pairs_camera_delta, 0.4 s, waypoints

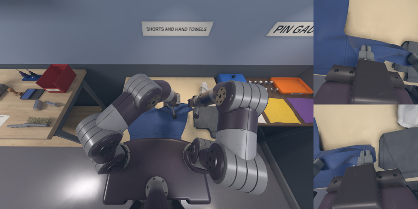R 252 3 767, -1 13 99, 100 0 1, 4. L 92 5 767, 1 13 99, 100 -1 -1, 4. Base. Head 0 58. Camera 1622, 0 -53 -85

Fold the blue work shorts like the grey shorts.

R: position x=+1 y=+45 z=-9 rotation rx=-1.2 ry=-0.3 rz=+0.3 grip=+1 | L: position x=+0 y=+46 z=-9 rotation rx=-1.8 ry=-0.1 rz=+0.0 grip=-4
